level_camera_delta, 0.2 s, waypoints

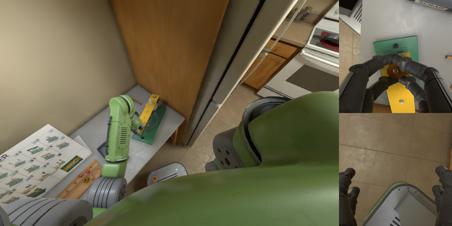R 312 1095 -168, 37 88 -29, -49 -8 -87, 126, tips 18 -74 147, 18 74 147, -18 74 147, -18 -74 147. L -192 631 250, 0 100 -1, -88 0 48, 0, tips 20 0 143, 18 -8 146, -18 0 143, -18 8 146. Base. Head -20 60. Camera 1661, 0 87 50, 100 0 0

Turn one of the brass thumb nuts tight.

R500500500500500500500i500500500m500500500r500500500 L499500500500559500501t498500500i500515494m500504498r500485494 B500500500
